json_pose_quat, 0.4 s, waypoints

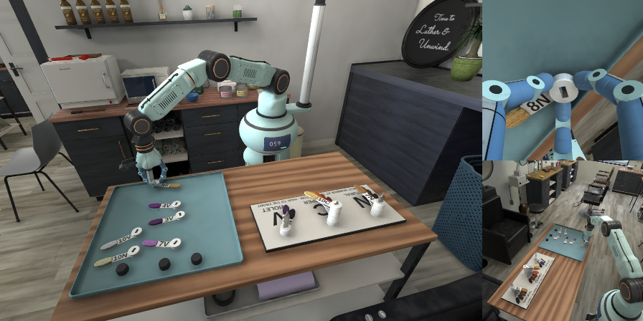R 316 -593 26, 0 -1 -100, -100 -4 0, 24, tips 0 -19 145, 18 10 146, -18 11 146. Base. Camera 1091 -395 567, -83 16 -53, 21 98 -3
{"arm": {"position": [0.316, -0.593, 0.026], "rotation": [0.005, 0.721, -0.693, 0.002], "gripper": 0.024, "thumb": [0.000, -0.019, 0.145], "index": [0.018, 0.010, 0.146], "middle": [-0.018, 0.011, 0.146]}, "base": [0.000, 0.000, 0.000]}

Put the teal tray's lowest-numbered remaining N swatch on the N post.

{"arm": {"position": [0.334, -0.557, 0.069], "rotation": [0.005, 0.762, -0.648, 0.003], "gripper": 0.009, "thumb": [0.000, 0.002, 0.134], "index": [-0.009, -0.005, 0.127], "middle": [0.010, -0.005, 0.128]}}
